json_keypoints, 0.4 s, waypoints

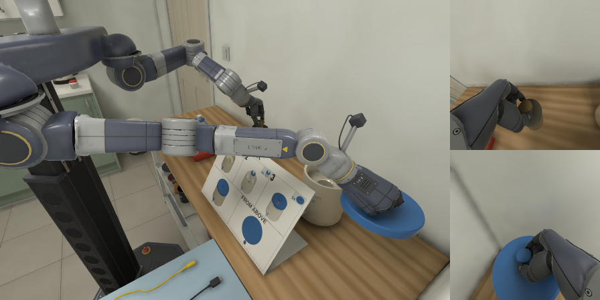R 826 -116 285, 56 41 -72, 59 -81 0, 9, tips 15 30 123, 15 65 125, 6 44 63, -10 42 56, -22 41 51. L 553 280 276, 28 -7 -96, -40 -91 -5, 7, tips 15 -32 123, 15 -64 125, 7 -45 62, -10 -42 56, -22 -42 51. Base. Camera 499 -521 678, -10 83 -55, 100 9 -3
{"right": {"points": [758.9, -164.9, 371.7, 817.8, -104.1, 285.5, 835.1, -128.0, 285.5], "thumb": [15.4, 30.1, 123.2], "index": [15.1, 64.7, 124.7], "middle": [6.5, 44.5, 63.1], "ring": [-10.0, 42.4, 55.9], "little": [-21.8, 41.3, 50.7]}, "left": {"points": [519.0, 288.1, 391.0, 547.2, 267.0, 275.5, 558.2, 292.1, 276.9], "thumb": [14.9, -32.0, 122.6], "index": [15.4, -64.0, 124.7], "middle": [6.7, -45.0, 62.4], "ring": [-10.0, -42.4, 56.0], "little": [-21.9, -41.8, 50.7]}, "base": [0.0, 0.0, 0.000]}

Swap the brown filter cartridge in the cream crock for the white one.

{"right": {"points": [758.6, -165.1, 372.0, 820.4, -108.1, 285.9, 832.1, -124.3, 285.8], "thumb": [21.1, 70.7, 102.3], "index": [26.0, 16.7, 96.7], "middle": [6.5, 44.6, 63.2], "ring": [-10.4, 41.9, 56.6], "little": [-21.4, 41.3, 50.5]}, "left": {"points": [400.6, 360.7, 359.7, 433.2, 355.3, 243.9, 433.8, 375.2, 244.9], "thumb": [20.9, -70.6, 101.1], "index": [25.2, -17.8, 96.7], "middle": [6.7, -45.0, 62.3], "ring": [-10.4, -41.8, 56.7], "little": [-21.5, -41.8, 50.6]}, "base": [0.1, 0.0, 0.000]}
